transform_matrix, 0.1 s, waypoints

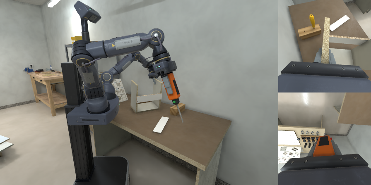R 491 -503 443, 31 -22 -93, 54 84 -1, 42. L 535 408 277, 23 -57 -79, -93 -38 0, 17. Base. Camera 352 -1079 597, 0 96 -27, 100 0 -1
right matrix: -0.780 0.543 0.312 0.491 0.499 0.840 -0.215 -0.503 -0.379 -0.012 -0.925 0.443; gripper: 0.042
left matrix: 0.295 -0.927 0.232 0.535 -0.730 -0.376 -0.571 0.408 0.617 -0.001 -0.787 0.277; gripper: 0.017
base: 0.000 0.000 0.000

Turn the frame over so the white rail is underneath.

right matrix: -0.781 0.541 0.311 0.491 0.497 0.841 -0.214 -0.504 -0.378 -0.013 -0.926 0.444; gripper: 0.032
left matrix: 0.341 -0.930 0.139 0.563 -0.856 -0.368 -0.364 0.337 0.390 0.005 -0.921 0.285; gripper: 0.000
base: 0.000 0.000 -0.001
